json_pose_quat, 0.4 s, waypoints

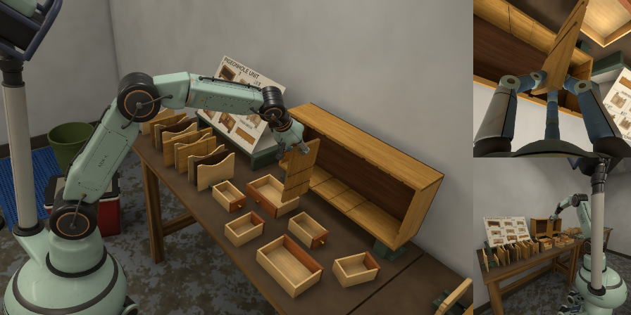R 584 -302 289, 59 -11 -80, 18 98 1, 5, tips 0 -17 146, 2 5 145, -7 5 144. Base. Camera -318 -812 943, 62 54 -57, 68 -73 6
{"arm": {"position": [0.584, -0.302, 0.289], "rotation": [0.317, 0.089, 0.944, -0.026], "gripper": 0.005, "thumb": [0.000, -0.017, 0.146], "index": [0.002, 0.005, 0.145], "middle": [-0.007, 0.005, 0.144]}, "base": [0.000, 0.000, 0.000]}

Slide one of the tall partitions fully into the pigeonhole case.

{"arm": {"position": [0.596, -0.304, 0.294], "rotation": [0.313, 0.079, 0.946, -0.037], "gripper": 0.017, "thumb": [0.000, 0.007, 0.133], "index": [-0.021, -0.012, 0.122], "middle": [0.015, -0.009, 0.126]}}
